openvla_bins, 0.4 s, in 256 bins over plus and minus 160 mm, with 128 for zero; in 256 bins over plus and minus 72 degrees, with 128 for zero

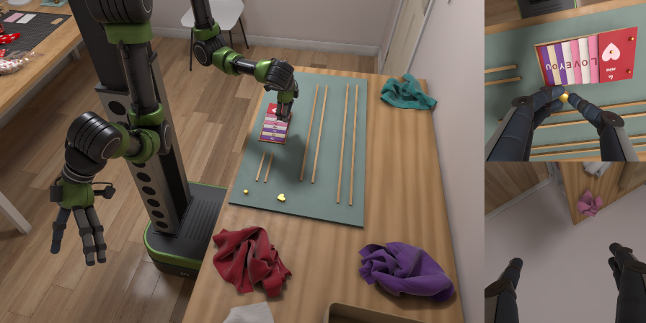R -333 178 705, 1 100 -2, 82 -2 -58, 126, tips 0 -75 146, 12 74 147, -12 74 147. L 160 -168 1324, 4 68 74, 48 -66 58, 5, tips 0 12 145, 12 -9 147, -12 -10 146. Base. Camera 985, -4 -67 -74

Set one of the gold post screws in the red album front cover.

128 128 128 128 128 128 255 128 128 128 128 128 128 128 128 128 148 85 174 127 116 116 0 128 128 128 128 128 128 128 128 128 128 128 128
